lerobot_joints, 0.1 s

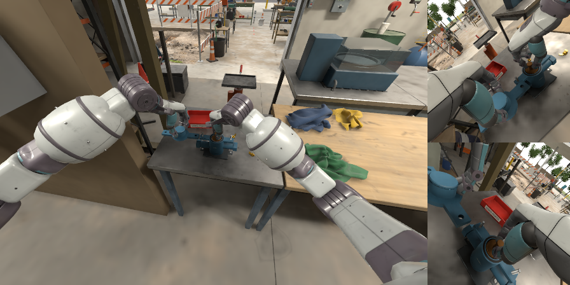R joints 59 33 -33 114 26 -86 34, 740 -146 124, 7 0 -100, 99 12 7, 1, tips 21 43 153, 24 74 154, 8 54 92. L joints 86 36 -60 107 55 -74 25, 738 24 184, -1 -1 -100, -81 59 0, 36, tips 22 -29 153, 34 -87 155, 8 -85 154. Torso joints 462. Base. Head -12 45. Camera 205 -17 623, 69 -15 -71, -21 -98 0
{"right_j1.pos": 59.0, "right_j2.pos": 32.6, "right_j3.pos": -33.0, "right_j4.pos": 114.1, "right_j5.pos": 25.7, "right_j6.pos": -86.4, "right_j7.pos": 34.4, "right_grip.pos": 1, "right_thumb_x.pos": 21.4, "right_thumb_y.pos": 42.7, "right_thumb_z.pos": 152.9, "right_index_x.pos": 24.0, "right_index_y.pos": 73.7, "right_index_z.pos": 154.3, "right_middle_x.pos": 8.3, "right_middle_y.pos": 54.0, "right_middle_z.pos": 92.0, "left_j1.pos": 86.0, "left_j2.pos": 36.2, "left_j3.pos": -59.8, "left_j4.pos": 107.2, "left_j5.pos": 55.4, "left_j6.pos": -73.7, "left_j7.pos": 25.4, "left_grip.pos": 30, "left_thumb_x.pos": 21.7, "left_thumb_y.pos": -28.9, "left_thumb_z.pos": 153.2, "left_index_x.pos": 33.7, "left_index_y.pos": -86.6, "left_index_z.pos": 154.7, "left_middle_x.pos": 8.3, "left_middle_y.pos": -84.5, "left_middle_z.pos": 154.3, "t1.pos": 462.2, "forward.pos": 0.0, "left.pos": 0.0, "turn_left.pos": 0.0, "pan.pos": -12.0, "tilt.pos": 45.3}

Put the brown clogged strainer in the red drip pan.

{"right_j1.pos": 60.2, "right_j2.pos": 32.5, "right_j3.pos": -32.6, "right_j4.pos": 114.7, "right_j5.pos": 26.5, "right_j6.pos": -88.0, "right_j7.pos": 34.4, "right_grip.pos": 0, "right_thumb_x.pos": 22.4, "right_thumb_y.pos": 56.3, "right_thumb_z.pos": 148.5, "right_index_x.pos": 25.9, "right_index_y.pos": 62.3, "right_index_z.pos": 150.9, "right_middle_x.pos": 9.1, "right_middle_y.pos": 53.9, "right_middle_z.pos": 88.4, "left_j1.pos": 86.1, "left_j2.pos": 36.3, "left_j3.pos": -59.7, "left_j4.pos": 107.4, "left_j5.pos": 55.5, "left_j6.pos": -73.8, "left_j7.pos": 25.5, "left_grip.pos": 18, "left_thumb_x.pos": 23.2, "left_thumb_y.pos": -53.8, "left_thumb_z.pos": 146.3, "left_index_x.pos": 32.0, "left_index_y.pos": -73.5, "left_index_z.pos": 151.6, "left_middle_x.pos": 8.7, "left_middle_y.pos": -73.1, "left_middle_z.pos": 150.3, "t1.pos": 462.4, "forward.pos": -0.1, "left.pos": 0.0, "turn_left.pos": 0.0, "pan.pos": -12.1, "tilt.pos": 45.3}
